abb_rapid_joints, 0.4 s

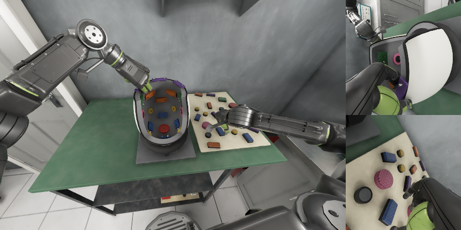R joints 67 78 -76 130 37 -80 54, 428 -366 56, 2 -35 -94, 100 -5 4, 41, tips 15 8 124, 15 84 125, 6 44 74, -10 40 66, -22 39 59. L joints 97 20 -69 73 105 -81 -90, 556 -3 258, 58 -19 -79, 63 73 28, 15, tips 15 -32 124, 22 -62 125, 6 -62 125, -10 -43 56, -22 -42 51. Torso joints 436. Base. Camera 105 -21 506, 71 -18 -68, -24 -97 0
T_ROB_R: MoveAbsJ [67.2,78.0,-76.1,130.5,37.3,-79.7,54.1], vmax, fine, tool0;
T_ROB_R: g_MoveTo 41.1;
T_ROB_R: Set_thumb [14.7,8.2,124.2];
T_ROB_R: Set_index [14.7,84.5,125.1];
T_ROB_R: Set_middle [6.2,44.0,74.2];
T_ROB_R: Set_ring [-10.0,40.4,65.9];
T_ROB_R: Set_little [-21.8,38.6,59.4];
T_ROB_L: MoveAbsJ [96.6,19.5,-68.6,73.3,105.0,-81.1,-89.9], vmax, fine, tool0;
T_ROB_L: g_MoveTo 14.8;
T_ROB_L: Set_thumb [14.5,-31.9,123.9];
T_ROB_L: Set_index [21.8,-61.7,125.1];
T_ROB_L: Set_middle [6.4,-61.7,125.1];
T_ROB_L: Set_ring [-10.0,-43.1,55.8];
T_ROB_L: Set_little [-22.0,-41.6,50.8];
Set_torso [436.4];
Set_base [0.0,0.0,0.0];

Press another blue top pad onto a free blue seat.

T_ROB_R: MoveAbsJ [66.3,77.5,-76.6,130.1,35.9,-79.2,54.9], vmax, fine, tool0;
T_ROB_R: g_MoveTo 41.0;
T_ROB_R: Set_thumb [14.6,8.3,124.2];
T_ROB_R: Set_index [14.7,84.7,125.1];
T_ROB_R: Set_middle [6.3,44.1,73.8];
T_ROB_R: Set_ring [-10.0,40.3,65.7];
T_ROB_R: Set_little [-21.4,39.0,58.8];
T_ROB_L: MoveAbsJ [96.5,19.3,-68.8,73.6,105.0,-81.0,-89.7], vmax, fine, tool0;
T_ROB_L: g_MoveTo 0.5;
T_ROB_L: Set_thumb [22.8,-83.1,89.9];
T_ROB_L: Set_index [19.5,-34.8,111.8];
T_ROB_L: Set_middle [4.9,-39.4,113.8];
T_ROB_L: Set_ring [-10.3,-42.5,56.0];
T_ROB_L: Set_little [-21.6,-41.6,50.7];
Set_base [0.1,0.0,0.0];
